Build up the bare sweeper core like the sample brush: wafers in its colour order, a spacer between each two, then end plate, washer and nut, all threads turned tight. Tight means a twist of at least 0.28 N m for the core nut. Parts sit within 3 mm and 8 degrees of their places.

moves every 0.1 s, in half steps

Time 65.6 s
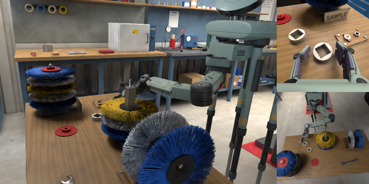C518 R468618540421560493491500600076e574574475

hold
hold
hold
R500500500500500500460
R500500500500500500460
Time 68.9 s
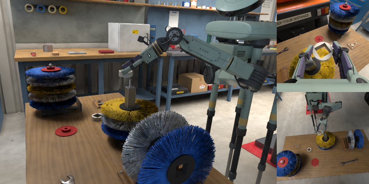C518 R492549481421560506508500600058e622551466

R535460421500504500500
R524494446
R513522470
R503526491
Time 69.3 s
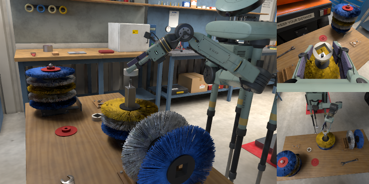C518 R497547469421560508510500600058e625554466

R499512498
hold
hold
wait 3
R499520503
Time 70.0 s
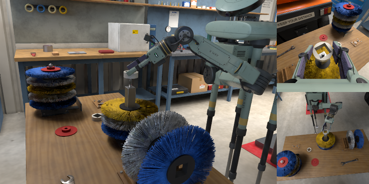C518 R497548469421560508509500600058e625554466

R499542503
R498552501
R500548500
R501546502500502500500
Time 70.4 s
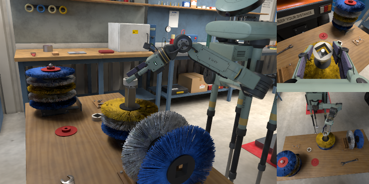C518 R497557469421560508509500600058e627559465

R500550500
R500564500
R500574500
R500574500
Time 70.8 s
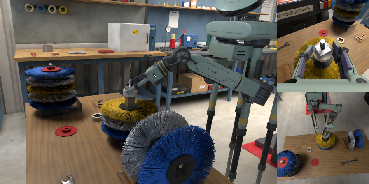C518 R497570469421560508510500599058e629567465

R500562500
R500546500
R502530499
R502516499
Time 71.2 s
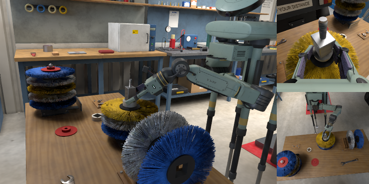C518 R497580469421560508510500599058e631573466

hold
hold
R500502500500500500515
hold
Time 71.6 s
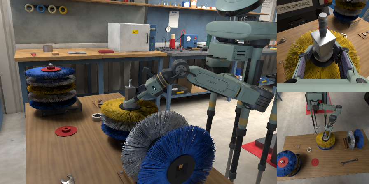C518 R497581469421560508510500599060e631573466

hold
hold
hold
hold
R508492499
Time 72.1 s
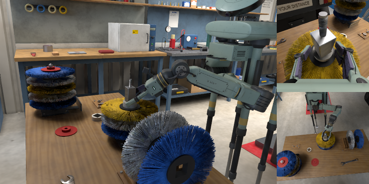C518 R497581469421560508510500599073e631573466

R525482498
R543472496
R558468496
R561468494
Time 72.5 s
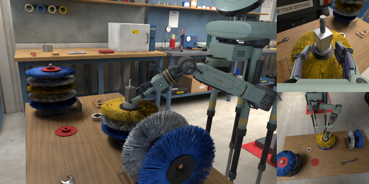C518 R505576468420560508510500600073e637572467

R556474496
R539482496
hold
R504498499
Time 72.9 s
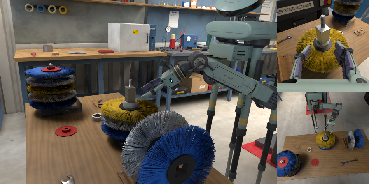C518 R513572467420560508510500600073e644572469

hold
hold
R516490480500492500461
R534482457500486500500
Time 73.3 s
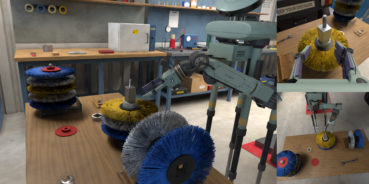C518 R515571465420560505507500600072e645571469

R556478433499480503500
R565482422499476503500
R572488411499472503500
R571494409501472502500
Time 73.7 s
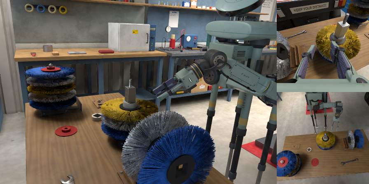C518 R528568449420559491490501599041e655571473

R571498409501474502500
R573500408499474503500
R572500411499474503500
R575500408499472503500
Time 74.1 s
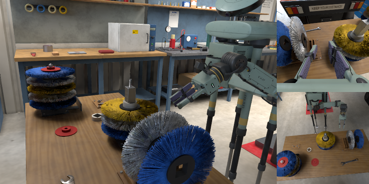C518 R543567430421557477472500596034e664573478

R572500411499472503500
R565504411498474501500
R530518425500480500500
R489532442500488500500
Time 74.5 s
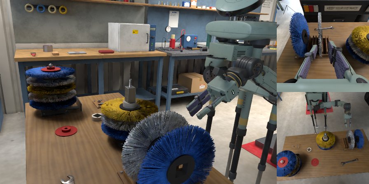C518 R552570413425556464457500590034e667573480

R458540457
R449540468
R453534478
R461528484
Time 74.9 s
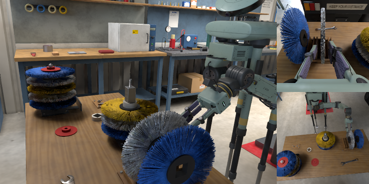C518 R543577407426556463456500590034e660575476

R478516490
R491506497
hold
hold
R501500502500500500466
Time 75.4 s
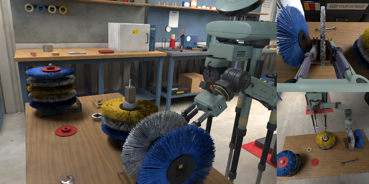C518 R541579406426556463456500590034e657576474

R501500502
R500500500
hold
hold
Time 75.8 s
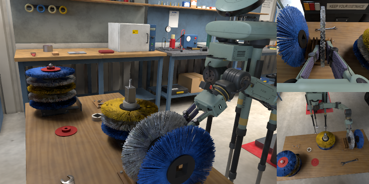C518 R541579406426556463455500590015e657576474

hold
hold
hold
hold
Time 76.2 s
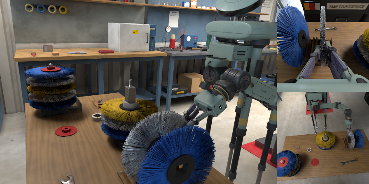C518 R541579406426556463455500590012e657576474

hold
R500496500
R500472500
R500440500
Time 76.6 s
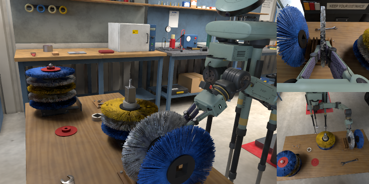C518 R541578406427557464456500590012e657575474

R500404500
R501388502496498506500
R501382502500498506500
R501380502505500509500
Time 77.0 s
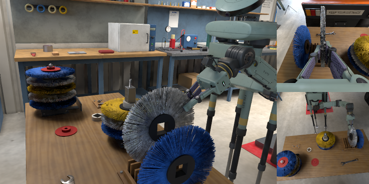C518 R541557406427557464455499589012e653562472

R501398502517500513500
R499418503526498521500
R494442508530498522500
R493452517532498521500
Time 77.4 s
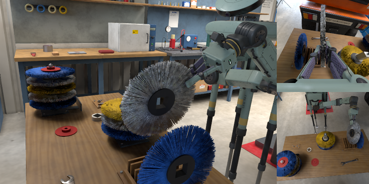C518 R541540407421556474457479588012e647555471

R492460526534498520500
R490468533535498522500
R488474540533498523500
R485480545532500521500
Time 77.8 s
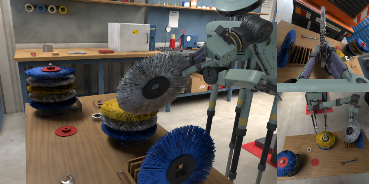C518 R539533413414550487460452578012e646556470

R484482552534500520500
R482486554535500522500
R482492561535500522500
R482496565535500522500
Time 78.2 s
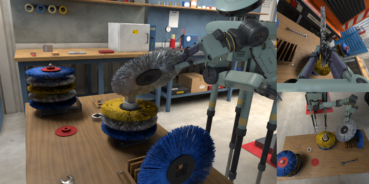C518 R535531425408540498468429563012e648561470

R478498568534502520500
R478500573536502520500
R478504573536500520500
R477508575537500522500
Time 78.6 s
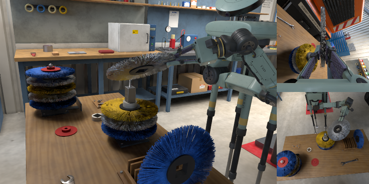C518 R530531439404528506477412543012e651569471

R477512577535502522500
R478520573534502520500
R477530575536502520500
R478542573534502520500
